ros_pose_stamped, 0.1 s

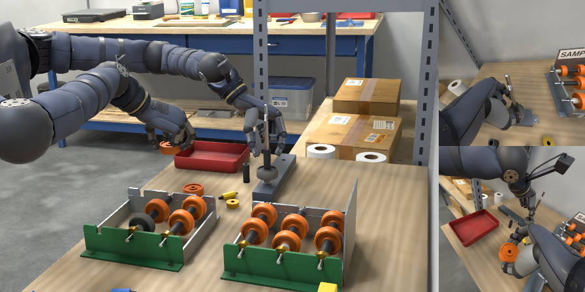R 466 57 122, -10 39 -91, 97 25 0, 41, tips 15 17 124, 24 73 126, 6 73 125, -10 43 56, -22 42 51. L 679 72 105, 10 -45 -89, -97 -23 0, 18, tips 15 -24 124, 15 -70 125, 6 -43 74, -10 -40 66, -21 -39 60. Base. Camera 805 -1070 523, -19 92 -33, 98 18 -4
right_pose: {position: {x: 0.4656, y: 0.0570, z: 0.1216}, orientation: {x: -0.598, y: -0.775, z: -0.126, w: 0.163}}
right_gripper: {position: 0.0414}
right_thumb: {thumb_x: 0.0151, thumb_y: 0.0170, thumb_z: 0.1242}
right_index: {index_x: 0.0237, index_y: 0.0734, index_z: 0.1255}
right_middle: {middle_x: 0.0064, middle_y: 0.0734, middle_z: 0.1254}
right_ring: {ring_x: -0.0100, ring_y: 0.0428, ring_z: 0.0559}
right_little: {little_x: -0.0219, little_y: 0.0419, little_z: 0.0509}
left_pose: {position: {x: 0.6793, y: 0.0718, z: 0.1054}, orientation: {x: 0.763, y: -0.602, z: 0.184, w: 0.147}}
left_gripper: {position: 0.0182}
left_thumb: {thumb_x: 0.0154, thumb_y: -0.0236, thumb_z: 0.1244}
left_index: {index_x: 0.0153, index_y: -0.0705, index_z: 0.1251}
left_middle: {middle_x: 0.0064, middle_y: -0.0433, middle_z: 0.0739}
left_ring: {ring_x: -0.0098, ring_y: -0.0399, ring_z: 0.0657}
left_little: {little_x: -0.0215, little_y: -0.0390, little_z: 0.0596}
base: {forward: 0.0000, left: 0.0000, turn_left: 0.000}

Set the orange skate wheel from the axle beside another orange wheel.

right_pose: {position: {x: 0.4412, y: 0.0710, z: 0.0723}, orientation: {x: -0.582, y: -0.785, z: -0.124, w: 0.170}}
right_gripper: {position: 0.0268}
right_thumb: {thumb_x: 0.0161, thumb_y: 0.0284, thumb_z: 0.1225}
right_index: {index_x: 0.0236, index_y: 0.0666, index_z: 0.1244}
right_middle: {middle_x: 0.0063, middle_y: 0.0678, middle_z: 0.1241}
right_ring: {ring_x: -0.0101, ring_y: 0.0431, ring_z: 0.0558}
right_little: {little_x: -0.0214, little_y: 0.0414, little_z: 0.0513}
left_pose: {position: {x: 0.6788, y: 0.0714, z: 0.1054}, orientation: {x: 0.765, y: -0.599, z: 0.185, w: 0.147}}
left_thumb: {thumb_x: 0.0155, thumb_y: -0.0228, thumb_z: 0.1244}
left_index: {index_x: 0.0152, index_y: -0.0696, index_z: 0.1255}
left_middle: {middle_x: 0.0063, middle_y: -0.0433, middle_z: 0.0742}
left_ring: {ring_x: -0.0099, ring_y: -0.0405, ring_z: 0.0650}
left_little: {little_x: -0.0208, little_y: -0.0389, little_z: 0.0592}
base: {forward: 0.0001, left: 0.0000, turn_left: 0.000}
